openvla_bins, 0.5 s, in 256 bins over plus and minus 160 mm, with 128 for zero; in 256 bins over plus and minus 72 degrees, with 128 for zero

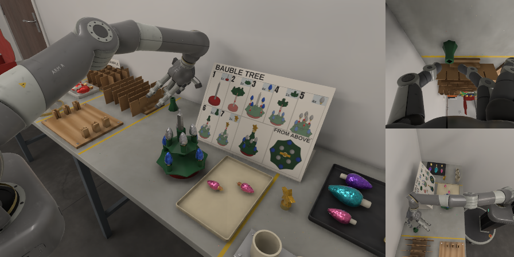R -85 -164 1097, -35 53 77, -68 42 -60, 38, tips 0 -32 176, 30 123 159, 0 30 178, -30 125 157. Base. Camera 571, -2 -83 -56

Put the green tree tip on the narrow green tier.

124 146 146 128 128 128 58 128 128 128 128 127 128 128 128 129 128 129 128 128 128 128
